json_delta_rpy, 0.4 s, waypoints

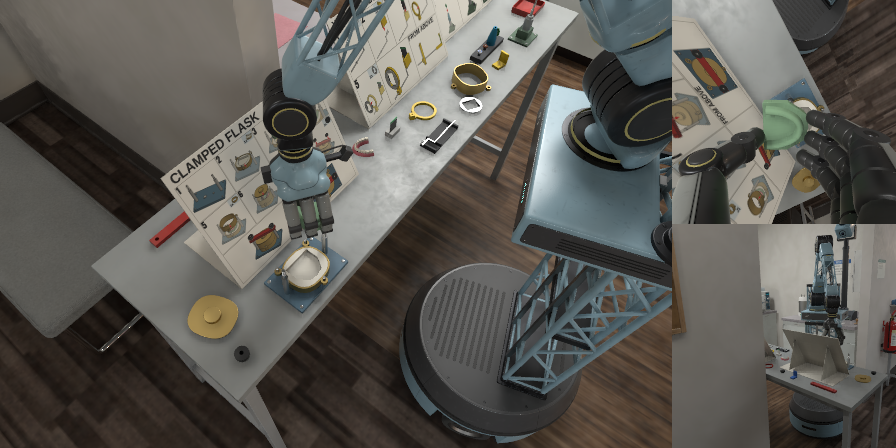R 558 261 161, -4 1 -100, -62 79 3, 52, tips 0 -37 175, 30 37 178, 0 38 179, -30 29 177. Base. Camera 303 749 924, 20 -53 -83, -93 -36 0

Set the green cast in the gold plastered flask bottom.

{"arm": {"position": {"x": -10.3, "y": 58.2, "z": -29.9}, "rotation": {"roll": 0.7, "pitch": 0.3, "yaw": 28.4}, "grip": 0.24, "thumb": {"thumb_x": 0.0, "thumb_y": 12.0, "thumb_z": -2.8}, "index": {"index_x": 0.0, "index_y": -8.9, "index_z": -1.5}, "middle": {"middle_x": 0.0, "middle_y": -9.0, "middle_z": -2.3}, "ring": {"ring_x": 0.0, "ring_y": -0.3, "ring_z": -0.1}}}
